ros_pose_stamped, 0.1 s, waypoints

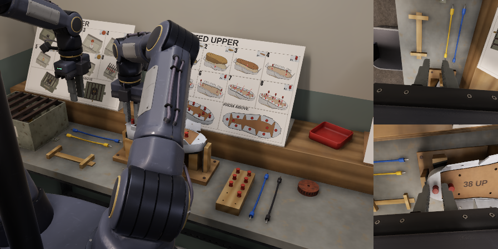R 528 121 134, 0 0 -100, 1 -100 0, 22. L 485 289 200, 0 0 -100, 100 0 0, 22. Base. Camera -352 -447 689, 80 35 -49, 40 -91 1
right_pose: {position: {x: 0.5285, y: 0.1212, z: 0.1338}, orientation: {x: 1.000, y: 0.005, z: -0.001, w: 0.001}}
right_gripper: {position: 0.0216}
left_pose: {position: {x: 0.4849, y: 0.2893, z: 0.1998}, orientation: {x: 0.706, y: 0.708, z: 0.000, w: 0.001}}
left_gripper: {position: 0.0218}
base: {forward: 0.0000, left: 0.0000, turn_left: 0.000}

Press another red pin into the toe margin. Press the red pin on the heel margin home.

right_pose: {position: {x: 0.5243, y: 0.1046, z: 0.1682}, orientation: {x: 1.000, y: 0.004, z: 0.002, w: -0.002}}
left_pose: {position: {x: 0.4877, y: 0.2793, z: 0.1987}, orientation: {x: 0.706, y: 0.708, z: 0.000, w: 0.000}}
base: {forward: 0.0006, left: 0.0002, turn_left: -0.001}
